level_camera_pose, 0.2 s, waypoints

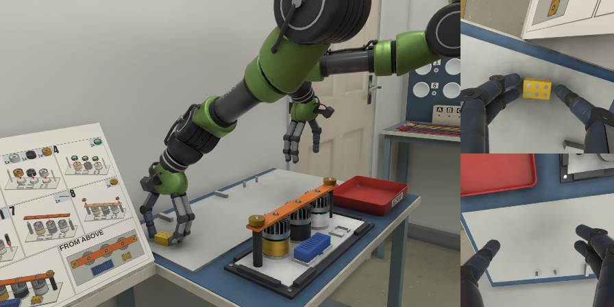R 191 248 988, 0 100 0, -68 0 -73, 100, tips 0 -60 145, 12 58 146, -12 58 147. L -152 353 737, -10 98 -19, -87 0 49, 45, tips 0 32 146, 12 -30 146, -12 -31 146. Base. Camera 375, -1 24 97, 100 4 0
R548562497500600500432500427100t500500500i500500500m500500500 L462588434490598481413500549045t500500500i500500500m500500500 B500500500

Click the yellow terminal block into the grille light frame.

R548562497500600500432500427101t500499500 L462588435490598482413500549028t500488500i500511500m500512500
